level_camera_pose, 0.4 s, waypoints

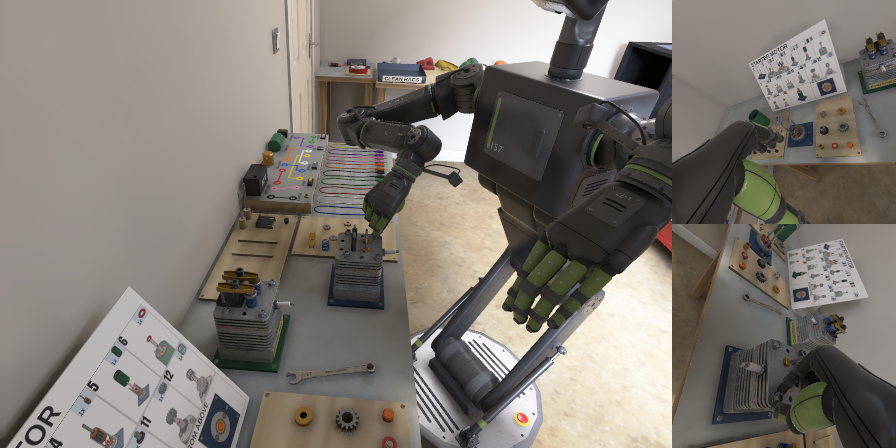R 110 521 737, -23 96 14, -55 -1 -84, 1, tips 15 37 124, 16 60 125, 6 45 63, -10 43 56, -22 41 51. L 259 313 329, 0 100 0, 90 0 43, 96, tips 15 12 123, 21 -106 124, 4 -106 125, -13 -107 122, -28 -104 102. Base. Camera 652, 1 56 83, 100 -2 0
R527630434477596514445499416001t500500500i500500500m500500500r500500500l500500500 L565578332500600500590500543096t500500500i500500500m500500500r500500500l500500500 B500500500

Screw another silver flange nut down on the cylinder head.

R527631434474596503486499401006t500496500i500503500l501499501
